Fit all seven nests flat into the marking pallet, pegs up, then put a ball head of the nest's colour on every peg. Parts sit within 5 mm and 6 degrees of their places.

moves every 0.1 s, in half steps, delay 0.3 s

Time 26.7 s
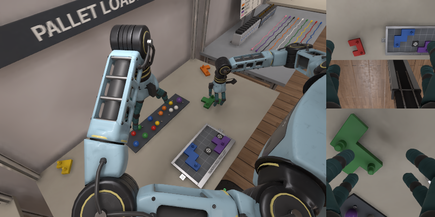C549 R557675424500600499513499401063t518460631i519540631m481540631r481460631e632607413 L475594337500600500569500572112t519566631i519434631m481434631r481566631e468572268

R503500506503500500500
R501500499
hold
R500500497
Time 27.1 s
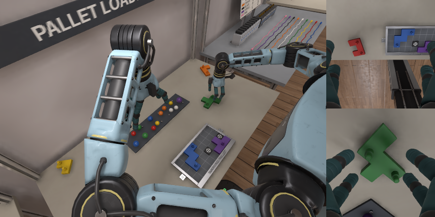C549 R558676432500600499515499401063t518460631i519540631m481540631r481460631e632607413 L475594337500600500569500572112t519566631i519434631m481434631r481566631e468572268

hold
hold
R499498496
hold
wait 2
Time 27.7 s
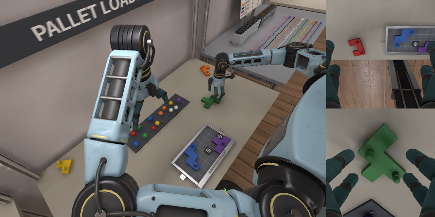C549 R558676432500600500515500401063t518460631i519540631m481540631r481460631e632607413 L475594337500600500569500572112t519566631i519434631m481434631r481566631e468572268

hold
R501518499
R503536500
R503554500
R503560500
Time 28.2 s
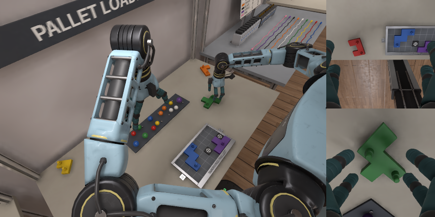C549 R558677431500600500515500401063t518460631i519540631m481540631r481460631e631607413 L475594337500600500569500572112t519566631i519434631m481434631r481566631e468572268

R501556499
R500544497
R503526497
hold
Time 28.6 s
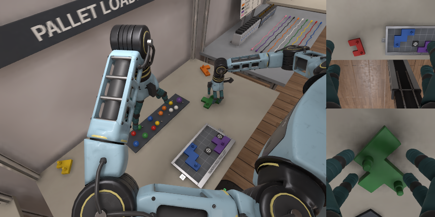C549 R558686432500600500515500401063t518460631i519540631m481540631r481460631e630611412 L475594337500600500569500572112t519566631i519434631m481434631r481566631e468572268

hold
Rt500505500i500495500m500495500r500505500
hold
Rt500505500
